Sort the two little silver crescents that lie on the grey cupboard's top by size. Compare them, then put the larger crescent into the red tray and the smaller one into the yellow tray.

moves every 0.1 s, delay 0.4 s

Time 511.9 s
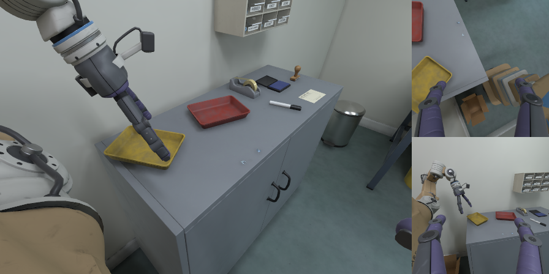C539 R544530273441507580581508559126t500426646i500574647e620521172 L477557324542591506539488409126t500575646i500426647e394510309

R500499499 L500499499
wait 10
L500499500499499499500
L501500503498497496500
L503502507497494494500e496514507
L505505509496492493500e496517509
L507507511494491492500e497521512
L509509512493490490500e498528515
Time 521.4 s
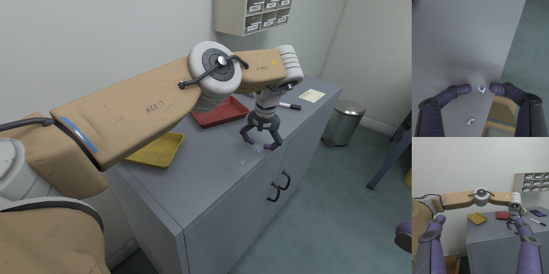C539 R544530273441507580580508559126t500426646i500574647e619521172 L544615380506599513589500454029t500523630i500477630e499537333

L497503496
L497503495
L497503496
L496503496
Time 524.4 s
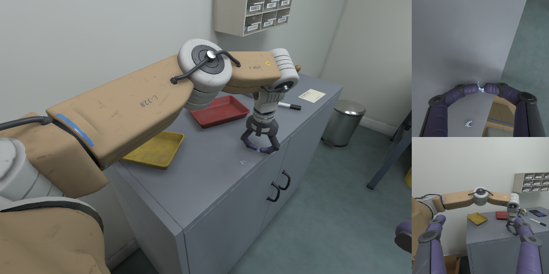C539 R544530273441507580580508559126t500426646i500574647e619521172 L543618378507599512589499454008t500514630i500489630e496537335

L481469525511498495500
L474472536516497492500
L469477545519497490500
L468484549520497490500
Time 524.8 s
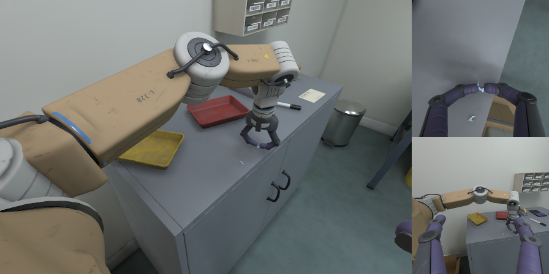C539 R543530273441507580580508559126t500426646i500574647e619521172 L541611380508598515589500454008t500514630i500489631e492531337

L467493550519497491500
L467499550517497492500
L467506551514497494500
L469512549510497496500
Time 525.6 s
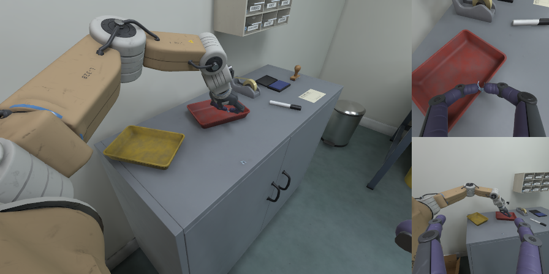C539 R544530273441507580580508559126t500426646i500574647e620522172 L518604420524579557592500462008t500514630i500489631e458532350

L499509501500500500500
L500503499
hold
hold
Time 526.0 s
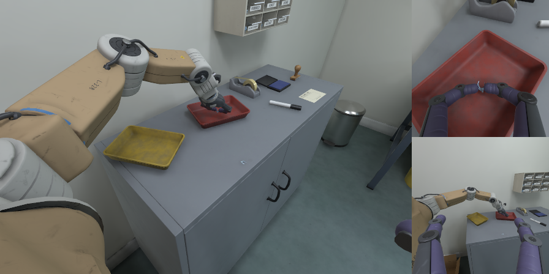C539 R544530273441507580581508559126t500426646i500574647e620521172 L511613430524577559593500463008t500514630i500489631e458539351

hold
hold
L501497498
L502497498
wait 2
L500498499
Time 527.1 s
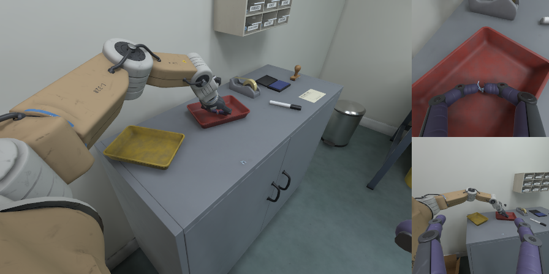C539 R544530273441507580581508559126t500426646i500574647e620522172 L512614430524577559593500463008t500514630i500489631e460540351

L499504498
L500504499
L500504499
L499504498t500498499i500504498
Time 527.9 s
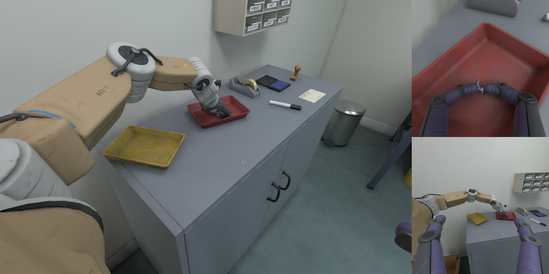C539 R544530273441507580581508559126t500426646i500574647e620522172 L512617430524577559593500463008t500514630i500489631e460541351

Lt500501500i500496500
Lt500499500
Lt500504500i500492500
Lt500505500
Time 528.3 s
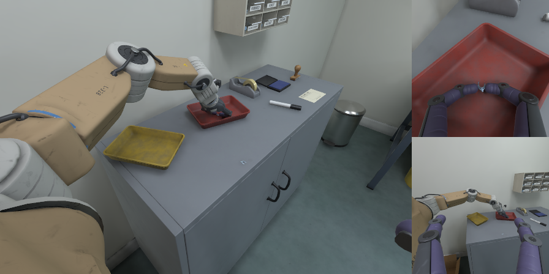C539 R544530273441507580580508559126t500426646i500574647e620521172 L512617430524577559593500463013t500517630i500487631e460541350

Li500495500
L499498498
hold
hold
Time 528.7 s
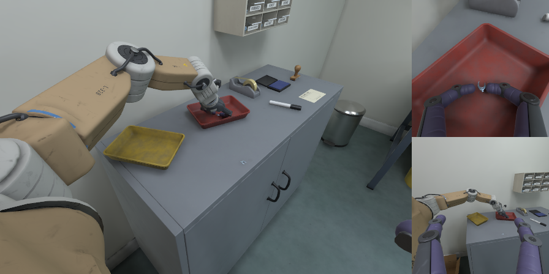C539 R544530273441507580580508559126t500426646i500574647e620521172 L512616430524577559593500463023t500520630i500481631e460541350

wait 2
L500489497t500501500i500498500
L501479494500499500500
L503469486500495500500
L506465475500489500500
L509466461498477501500
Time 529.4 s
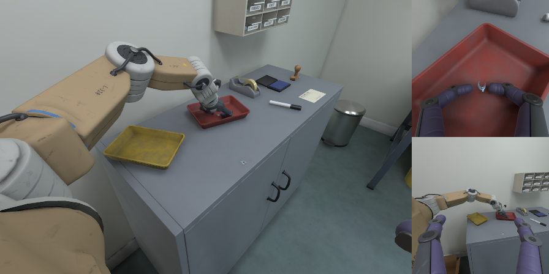C539 R544530273441507580581508559126t500426646i500574647e620522172 L512616430524577559593500463026t500522630i500479631e460540351

L512472451496467501500
L514479446492462501500
L513488445487461500500e574487472
L511495445483461498500e572491466
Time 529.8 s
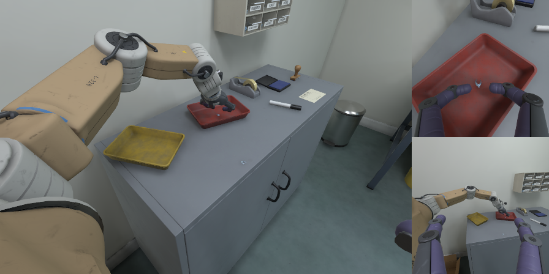C539 R544530273441507580580508559126t500426646i500574647e620522172 L514604423518577561596499473029t500523630i500477631e460532350

L511497448482462495500e562497464
L511503449482464491500e546502470
L511507449482464488500e527503481
L509513450483465486500e499498500
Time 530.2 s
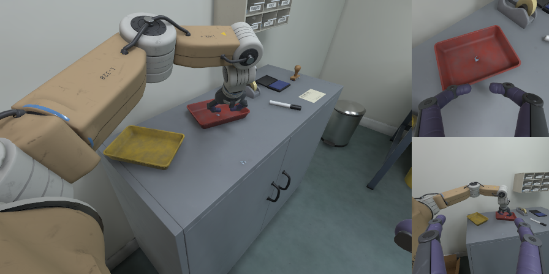C539 R544530273441507580580508559126t500426646i500574647e619521172 L518598402488585551597499525029t500523630i500477631e484526341

L508520451484466484500e477495515
L506525458487473485500e465499522
L505529466490482487500e468509521
L503525479494491492500e482513513
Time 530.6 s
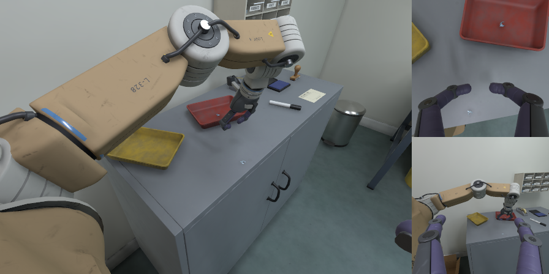C539 R544530273441507580581508559126t500426646i500574647e619521172 L523600381482596520573499569029t500523630i500477631e493524335

L502519489
L501511495
hold
hold
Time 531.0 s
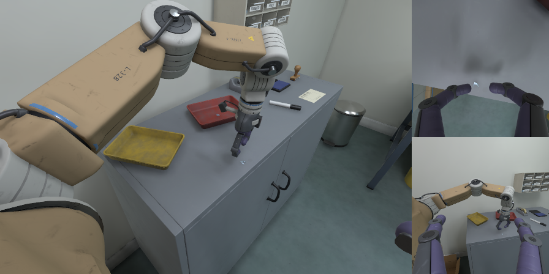C539 R544530273441507580580508559126t500426646i500574647e620522172 L527611366498600501546500589029t500523630i500477631e481526342

hold
hold
L499499499
L498500499
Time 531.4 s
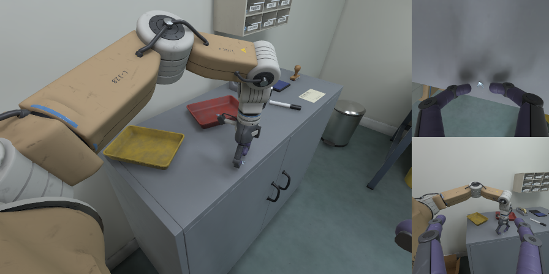C539 R544530273441507580580508559126t500426646i500574647e619521172 L527615364499600500545501589029t500523630i500477631e481528343

hold
hold
L499498500
hold
L499499499
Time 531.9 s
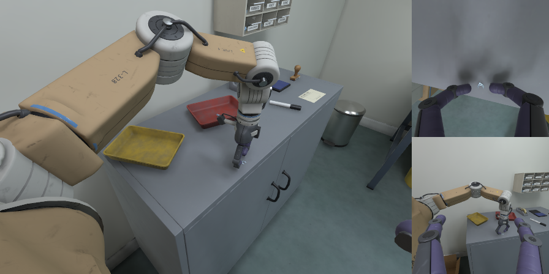C539 R544530273441507580580508559126t500426646i500574647e619521172 L527616364499600500545501589029t500523630i500477631e480528343

L500501498
L501503498500500499500
L502503498
L502503498
L502503498
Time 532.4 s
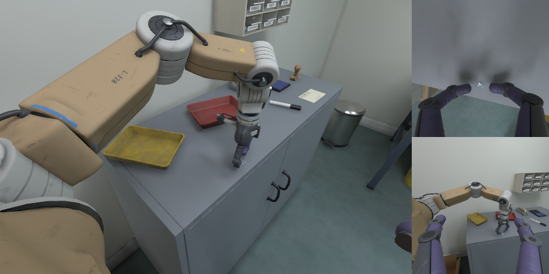C539 R544530273441507580580508559126t500426646i500574647e619521172 L527616364499600500545501589029t500523630i500477631e481528343

L501504498
L501504498
L502503497
L499498499
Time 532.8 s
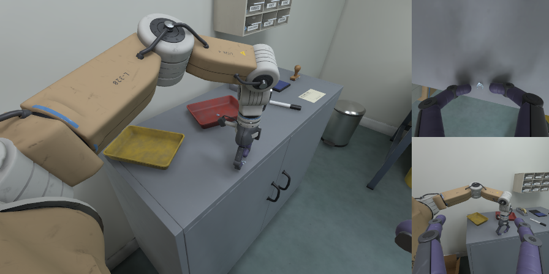C539 R544530273441507580581508559126t500426646i500574647e619521172 L529617364500600500545500589029t500523630i500477631e482529343

Li500500501
hold
hold
hold
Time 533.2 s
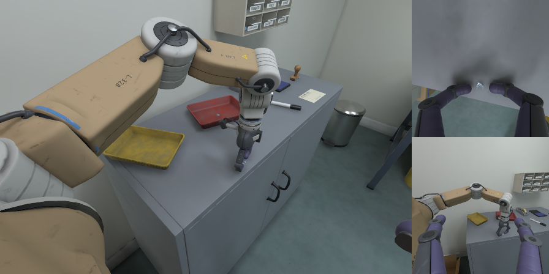C539 R544530273441507580581508559126t500426646i500574647e620522172 L529619363500600500545500589028t500523629i500478630e482530343

hold
Lt500495500i500505500
hold
Li500505500
Lt500497500i500505500
Li500505500
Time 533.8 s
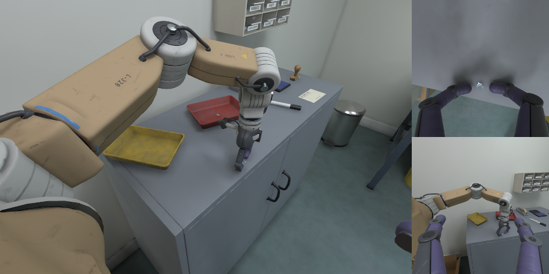C539 R544530273441507580580508559126t500426646i500574647e619521172 L529618364500600500545500589027t500522630i500478631e482530343

Lt500497500i500505500
Lt500497500i500505500
Lt500496500i500505500
Lt500496500i500505500
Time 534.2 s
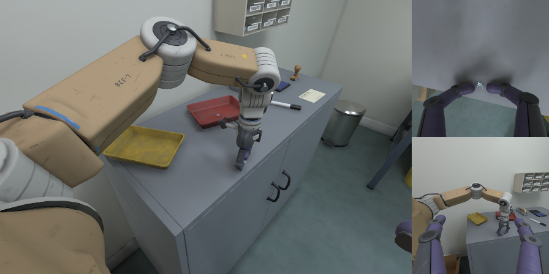C539 R544530273441507580580508559126t500426646i500574647e619521172 L529618364500600500545500589016t500517630i500485631e482530343

Lt500496500i500505500
Lt500501499i500501499
Lt500499498i500504497
L499500499t500498498i500505496
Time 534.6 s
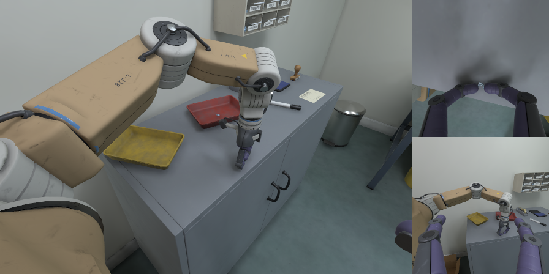C539 R544530273441507580580508559126t500426646i500574647e619521172 L529618364500600500545500589006t500513630i500490631e482530343

Lt500496498i500505497
Li500505498
L499500499
hold
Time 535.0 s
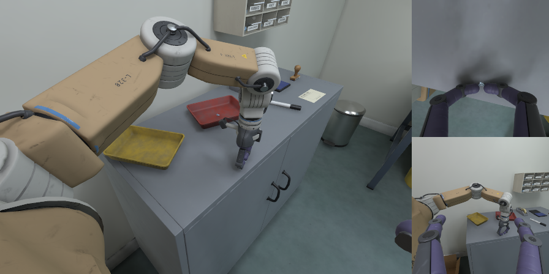C539 R544530273441507580580508559126t500426646i500574647e619522172 L529618364500600500545500589006t500514630i500491630e482530343

hold
hold
hold
L498495499
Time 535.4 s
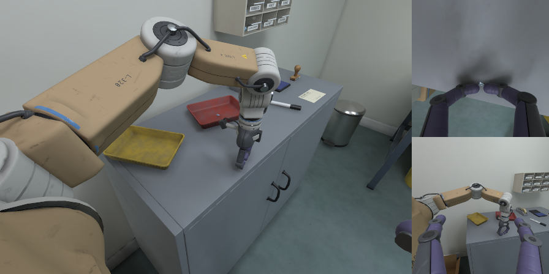C539 R544530273441507580580508559126t500426646i500574647e619522172 L529618364500600500545500589006t500513630i500491630e482530343

L497490499
L492482501501501501500
L484475503502505503500
L471472506505513507500
L460473509507522510500e486473497
L453479511509526512500e481472497
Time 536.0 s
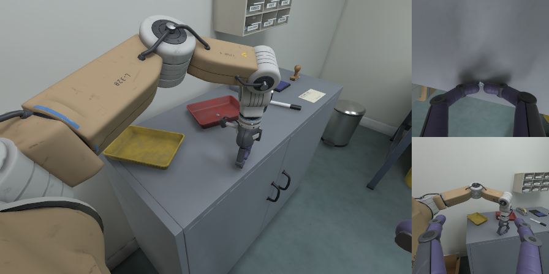C539 R544530273441507580580508559126t500426646i500574647e619521172 L528616364500600500545500589006t500513630i500491631e480527343

L451484511510528512500e475477499
L451489512511528510500e468484502
L450492513511528508500e462489503
L449495513512528507500e453495504
